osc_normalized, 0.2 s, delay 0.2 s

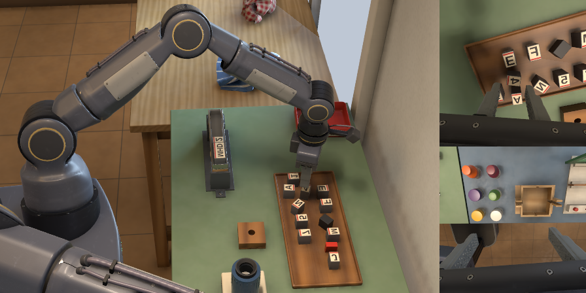R 347 -460 1127, 0 0 -100, 0 -100 0, 110. L 611 213 856, 0 0 -100, -42 -91 0, 38. Base. Camera 271 -749 1912, 10 71 -69, 99 -14 0

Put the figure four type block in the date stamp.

[0.000, 0.000, 0.000, 0.000, 0.000, 0.000, -1.00, 0.000, 0.000, 0.000, 0.000, 0.000, 0.000, 0.31, 0.000, 0.000, 0.000]
